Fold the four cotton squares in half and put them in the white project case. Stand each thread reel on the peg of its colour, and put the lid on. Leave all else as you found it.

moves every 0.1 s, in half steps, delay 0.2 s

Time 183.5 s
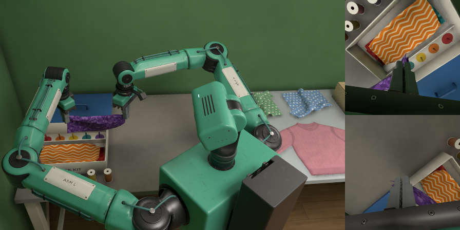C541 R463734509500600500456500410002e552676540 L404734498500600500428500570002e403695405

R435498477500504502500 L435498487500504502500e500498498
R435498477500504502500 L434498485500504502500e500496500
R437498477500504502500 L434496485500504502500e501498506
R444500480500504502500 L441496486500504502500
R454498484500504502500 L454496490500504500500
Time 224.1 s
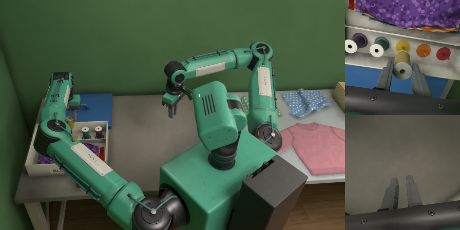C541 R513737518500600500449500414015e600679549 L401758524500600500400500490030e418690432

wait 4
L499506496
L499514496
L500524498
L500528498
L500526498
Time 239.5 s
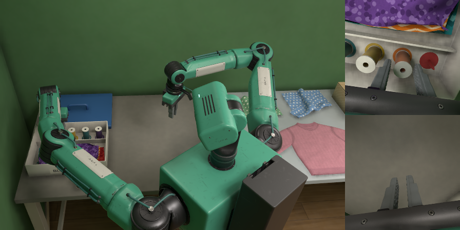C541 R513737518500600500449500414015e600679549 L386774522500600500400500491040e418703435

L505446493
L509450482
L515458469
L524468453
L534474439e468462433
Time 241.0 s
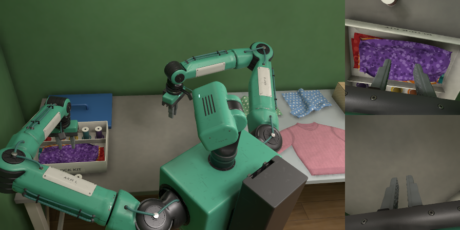C541 R513737518500600500449500414015e600679549 L408757482500600500400500491040e402681390

L540504428e496502444
L534504439e498504454
L525502457e498506468
L515502473e499506482
L508500488e501498494
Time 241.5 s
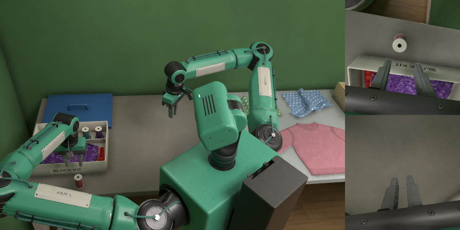C541 R513737518500600500449500414015e600679549 L419759461500600500400500491040e400681372

Le500498502
L502498500
L502498498
L502500498
L502510498
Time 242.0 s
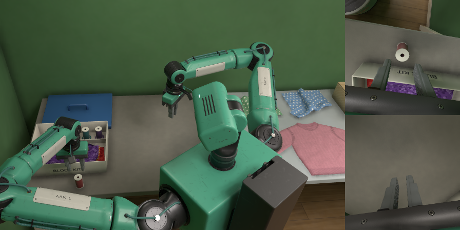C541 R513737518500600500449500414015e600679549 L421759458500600500400500491040e400681369

L502524500
L500538500
L500546498
L502546498
L502540500
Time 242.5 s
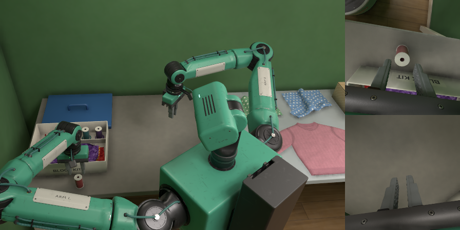C541 R513737518500600500449500414015e600679549 L421766458500600500400500491040e400684370

L502530500e498508513
L502520500
L502510500
hold
hold
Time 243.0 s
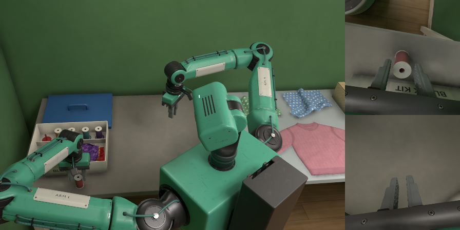C541 R513737518500600500449500414015e600679549 L421775458500600500400500491040e399687372

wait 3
L502498500
hold
hold
L502498500500500500496
hold
L502498500500500500496
hold
L502498498500500500496
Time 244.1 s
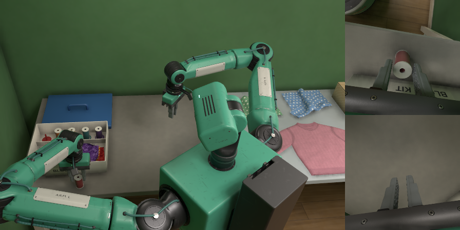C541 R513737518500600500449500414015e600679549 L421775458500600500400500491036e399688373

hold
L500498498500500500496
L500498500
hold
hold
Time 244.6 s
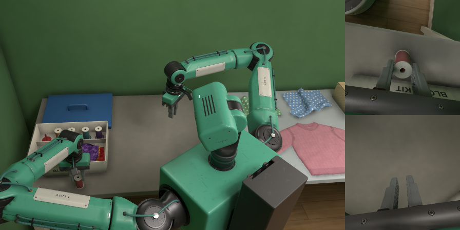C541 R513737518500600500449500414015e600679549 L421775458500600500400500491030e399688373

hold
L502492498
L502482498
L502468500
L502456500
L502446498
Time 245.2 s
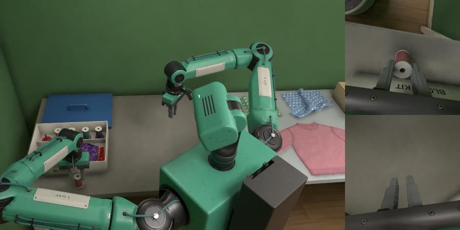C541 R513737518500600500449500414015e600679549 L421773458500600500400500491030e399687372

L502440500e507474493
L495442507e506474501
L487448517e506478511
L475458533
L464466547
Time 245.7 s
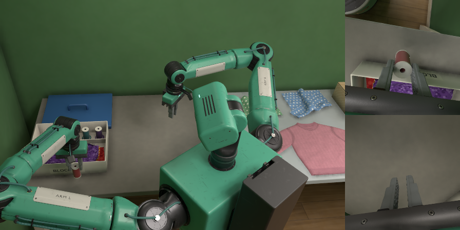C541 R513737518500600500449500414015e600679549 L420758459500600500400500490030e400682370

L455478557
L450488562
L447494566e505500564
L445496569e508500568
L445498569e508508570
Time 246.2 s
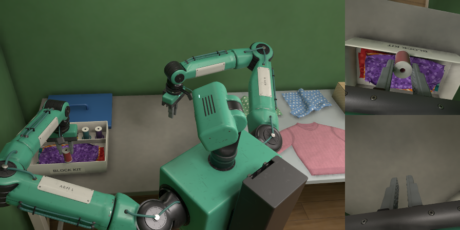C541 R513737518500600500449500414015e600679549 L408752474501600499400501490030e401680380

L443498569e511514573
L443500569e513520575
L445498569e518520578
L443498569e523524583
L445498567e528530587
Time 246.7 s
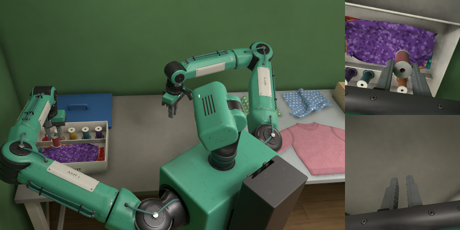C541 R513737518500600500449500414015e600679549 L392752494501600499400501490030e404682400

L450500560e532532586
L457498552e536530579
L470498536503500504500
L483498521
L491496508
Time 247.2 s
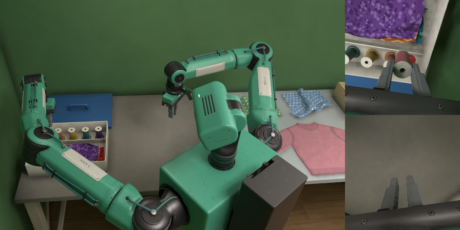C541 R513737518500600500449500414015e600679549 L379752511501600499400501490030e411689422

hold
hold
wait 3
L501498496
hold
L501498496
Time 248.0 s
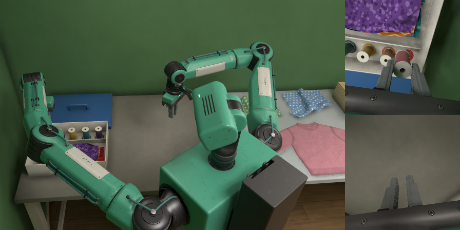C541 R513737518500600500449500414015e600679549 L377752513500600500400500490030e414690426

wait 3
L501498496
L498498490500498500500 B500500498
L496498487 B500500496
L495498485500498500500 B500500494
L493498481 B500500493
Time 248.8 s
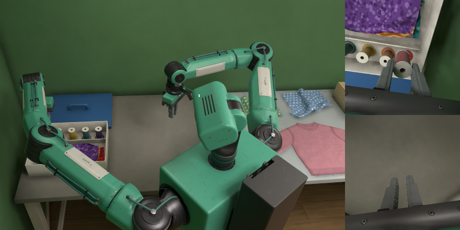C541 R513737518500600500449500414015e601679549 L377752512500600500401500490030e413690425

L488498476500496500500 B500500492
L487498472500496500500 B500500490
L484498468500496500500 B501501488
L483496464500494500500 B501501487
L481498463500494500500e488496476 B500500486
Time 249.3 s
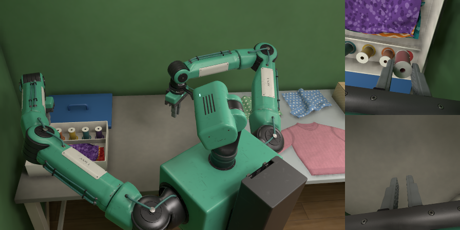C541 R517737519500600500446500416015e605679548 L377752512500600500400500490030e411690424

L479498459500494500500e487494474 B500500485
L478496457500494500500e487498472 B500500484
L477498453500492500500e484498468 B501500483
L475500452500492500500 B501500481
L473498450500492500500 B500501480
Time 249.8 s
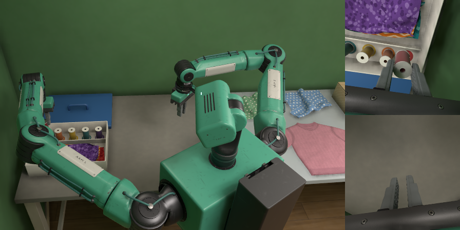C541 R523737521500600500442500419015e613679545 L377752512500600500400500490030e407688423

L472498446500492498500 B500501480
L471496442500492500500 B501500479
L469498442500492500500 B501500478
L472498444500492500500e484496458 B500501477
L469498440500490500500 B500501477
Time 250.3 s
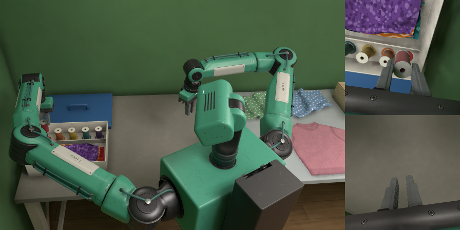C541 R532737523500600500436500424015e623679540 L377752512500600500400500490030e402687422

L468498437500490500500 B501500477
L469498439500490500500 B501500477
L469498440498490500500 B500501476
L467498439498490500500e486502454 B500501476
L466498437500492500500e485502452 B501500476
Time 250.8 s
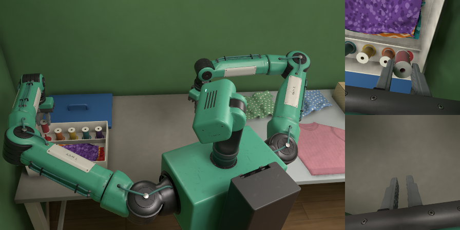C541 R543737525500600500429500430015e635679533 L377752512500600500401500490030e398687421

L468498437500492500500e485504452 B501500476
L471498440500490500500e487504450 B501501476
L469496442500490500500e488506453 B500501477
L469500440500490498500e488508455 B500500477
L471498442500492500500 B501500478
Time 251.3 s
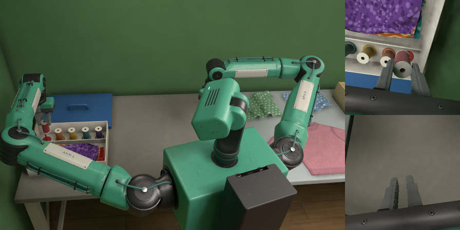C541 R554737526500600500423500437015e647679525 L377752513500600500400500490030e395688420

L472496446500492500500 B501501479
L472498448498492500500 B500501479
L472498448498492500500 B500500480
L475498450500492500500 B501500481
L477498453500492500500 B501500482
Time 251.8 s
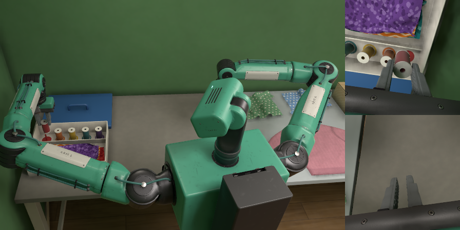C541 R564737526500600500418500443015e657679517 L377752513500600500400500490030e392690420

L478498457500494500500 B500500483
L479498459500494500500 B500501484
L481496461500494500500 B500501485
L484498466500494500500e497502472 B501500486
L487498470 B501500488
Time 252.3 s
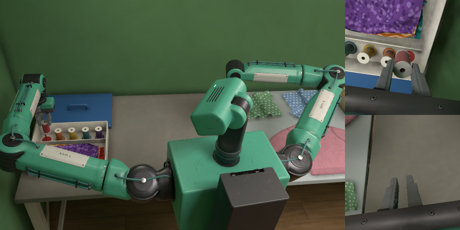C541 R572737525500600500414500449015e664679510 L377752513500600500400500490030e391694419

L489496473500496500500 B500500489
L490498475500496500500 B500500491
L490498477 B500500492
L493498483500498500500 B500500494
L496496489 B500500495
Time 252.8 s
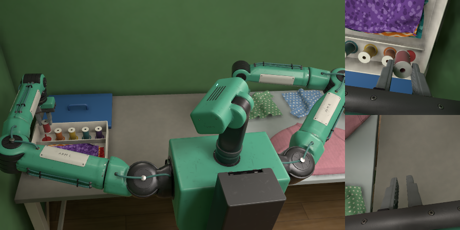C541 R578737524500600500412500453015e669679505 L377752513500600500400500490030e390696420

L498496490
B500500499
L500498498500498500500
L502496498
hold
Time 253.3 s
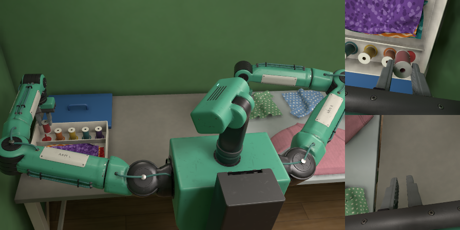C541 R580737523500600500411500455015e670679503 L377753513500600500400500491030e390698420

hold
hold
L497498505
L490500512
L483504519
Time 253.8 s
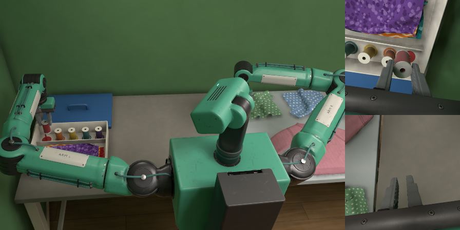C541 R580737523500600500411500455015e670679503 L377752513500600500400500490030e390698420

L478506524500498502500
L478510524
L483514519
L490514512
L495512505
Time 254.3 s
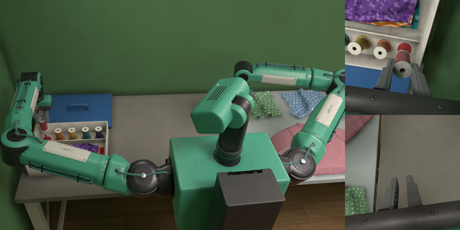C541 R580737523500600500411500455015e670679503 L372755519500600500401500489030e391696427

L498504500
hold
hold
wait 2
L506496499
hold
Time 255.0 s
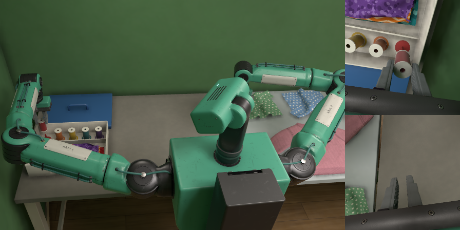C541 R580737523500600500411500455015e671679503 L370758521500600500401500489030e391696429

L504496499
hold
hold
L502502498
L502508498
L502514498
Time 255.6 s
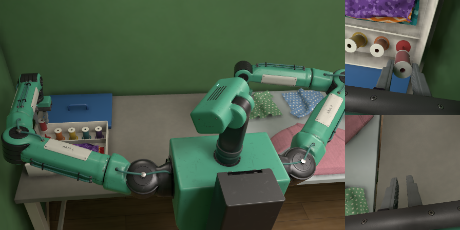C541 R580737523500600500411500455015e671679503 L371758521500600500401500489030e391696429

L502518498
L502516500e499516506
L502510500e499514508
Le501502506
hold
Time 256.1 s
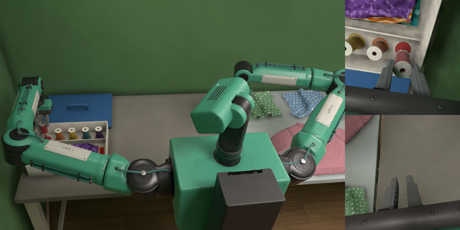C541 R580737523500600500411500455015e670679503 L370763521500600500401500489030e391698429

L502496498
hold
hold
hold
L504500499
L504506499
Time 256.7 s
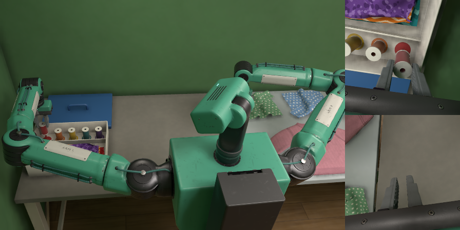C541 R580737523500600500411500455015e671679503 L370763521500600500401500489030e391699429

L502512498
L502516498
L502520498
L502522500
L502522500
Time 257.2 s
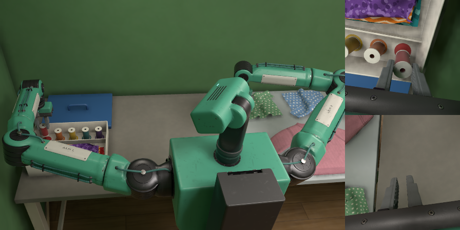C541 R580737523500600500411500455015e670679503 L370766521500600500401500489030e391700430

L502522498
L502518498
L502512498
hold
L504498499
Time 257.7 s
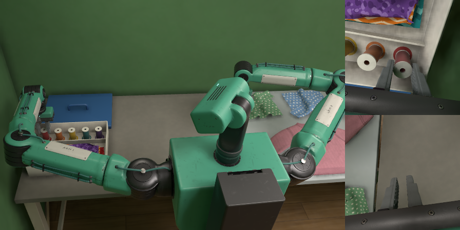C541 R580737523500600500411500455015e670679503 L370773521500600500401500489030e391701430

hold
hold
L502496498500500500510
L502496498500500500507
L504496499
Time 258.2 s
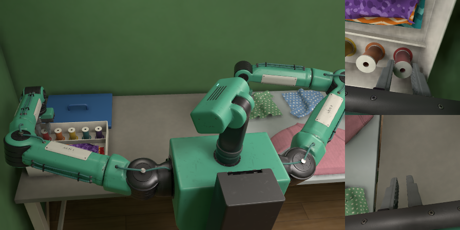C541 R580737523500600500411500455015e671679503 L370774521500600500401500489030e391702431

hold
hold
L502498498
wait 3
L502492498
L502484498
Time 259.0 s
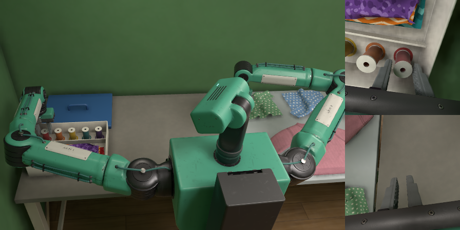C541 R580737523500600500411500455015e670679503 L371774521500600500401500489037e391702431

L502474500
L504466499
L504458497e502484502
L504452499500504500500
L507454507500510500500
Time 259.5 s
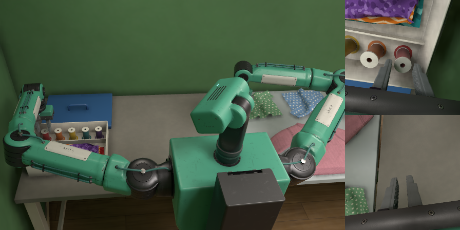C541 R580737523500600500411500455015e670679503 L371769521500600500401500489037e391701430

L511460514500514500503
L515464526500522500500
L518472531500530502500
L520480535500532502500
L521486537500534500500
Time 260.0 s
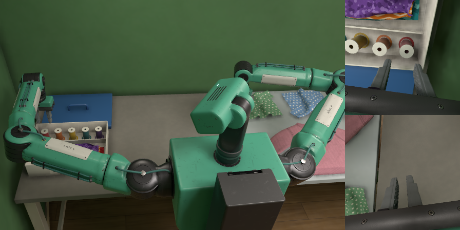C541 R580737523500600500411500455015e671679503 L372758524501600500400501501040e392697433

L523492539500536500500
L523498539500536502500e516492544
L523500537502534502500e516490542
L523498537502534500500
L521498537500536500500
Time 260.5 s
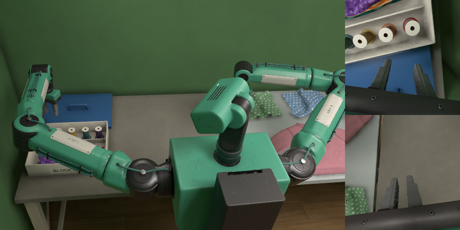C541 R580737523500600500411500455015e670679503 L378756535500600499406500534040e395695443

L521498539500536502503
L523498539500534502500
L523498537500534500500
L521500537500534500500
L521498539502536502500
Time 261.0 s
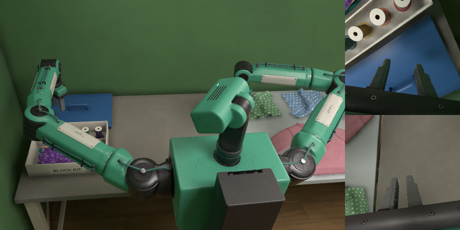C541 R580737523500600500411500455015e670679503 L384756546500600500423500563043e400694454

L523498539502536502500
L523498537500534500500e531500547
L523500537500534500500e533500549
L523498539500536502500
L521498537500536502500
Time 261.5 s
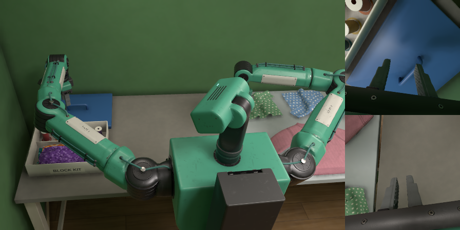C541 R580737523500600500411500455015e670679503 L389757557500600500448500586043e406695465

L521498537500534500500
L520500533500530500500
L517498527502526502500
L511498518502518502500
L508498511500512500500
